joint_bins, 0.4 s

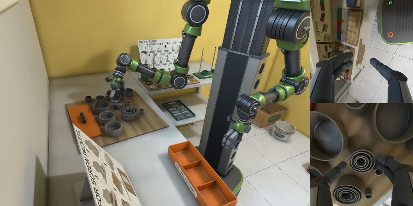R joints 37 2 114 32 -91 131, 447 -427 860, 1 -1 -100, -94 -33 0, 70, tips 0 -44 145, 12 43 146, -12 44 147. L joints -15 -45 135 0 -103 1, 218 183 779, 44 -11 -89, -86 22 -46, 40, tips 0 29 145, 12 -28 147, -12 -28 147. Torso joints 597. Base. Camera 1026 439 1450, -62 -60 -51, -71 70 4

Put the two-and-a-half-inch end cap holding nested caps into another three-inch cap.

128 127 126 128 131 126 94 128 139 128 128 118 128 128 118 128 128 128 128 128 128 128 80 128 128 128 128 128 128 128 128 128 128 128 128 128
